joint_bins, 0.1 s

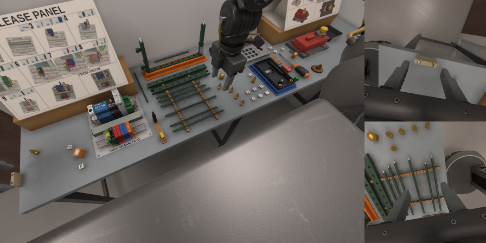R joints 121 50 -119 133 -73 11 79, 401 -320 976, 0 1 -100, -100 -1 0, 59. L joints 103 61 -124 109 -67 -1 45, 442 447 849, 0 0 -100, 100 -1 0, 62. Torso joints 710. Base. Camera 109 -29 1387, 43 -21 -88, -44 -90 0

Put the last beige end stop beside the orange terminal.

128 128 128 128 128 128 128 138 124 127 128 127 131 126 127 143 128 128 128 128
